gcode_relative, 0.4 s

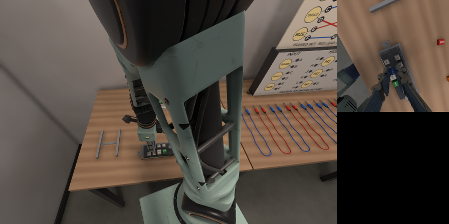R 298 75 78, 0 -1 -100, 94 -35 0, 17. Base. Camera -8 109 665, 61 -22 -77, -34 -94 0

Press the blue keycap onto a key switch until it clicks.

G91 G1 X-5.7 Y16.7 Z-14.2 A-0.3 B-0.1 C6.3 S9.0
